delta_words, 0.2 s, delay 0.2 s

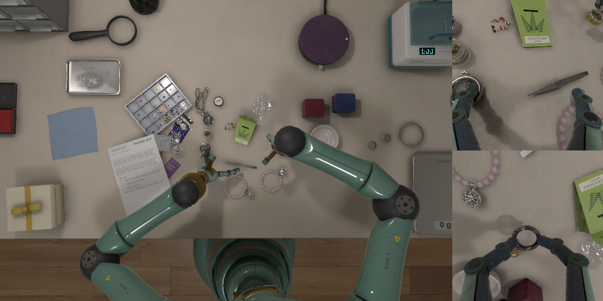R 143 877 48, 1 100 1, -77 0 64, 18, tips 0 -15 96, 0 14 96. L -3 906 9, 50 74 46, 80 -19 -56, 83, tips 0 50 96, 0 -52 94. Camera 924, 1 100 4, 100 -1 0

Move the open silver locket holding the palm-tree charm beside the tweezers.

R right 0 close 15t500511496i500483493 L right 29 near 15 tipnear 2 tipright 2 close 10t500500500i500514504
